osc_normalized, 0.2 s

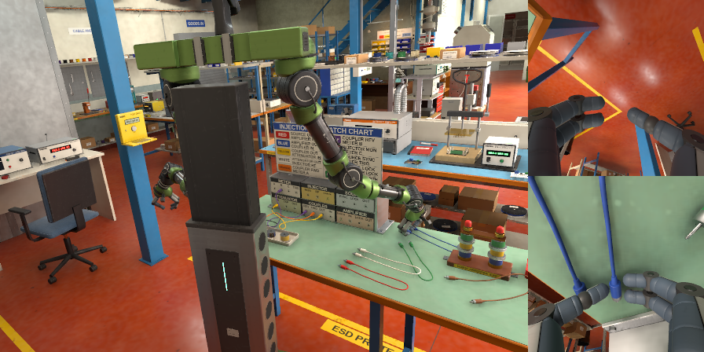R 476 -586 2, 17 21 -96, -78 63 0, 17, tips 0 -17 129, 12 17 129, -12 17 130. L 302 560 113, 25 11 -96, -42 91 0, 27, tips 0 22 130, 12 -22 131, -12 -21 131. Base. Camera -1105 -549 838, 88 35 -33, 34 -94 -9

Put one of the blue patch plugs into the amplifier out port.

[0.000, 0.003, -0.002, 0.000, 0.000, 0.000, 0.85, 0.000, 0.008, -0.001, 0.000, -0.007, -0.001, 0.000, -0.008, 0.000, 0.000, 0.000, 0.000, 0.000, 0.000, 0.000, 0.58, 0.000, 0.000, 0.000, 0.000, 0.000, 0.000, 0.000, 0.000, 0.000, 0.000, 0.000, 0.000]
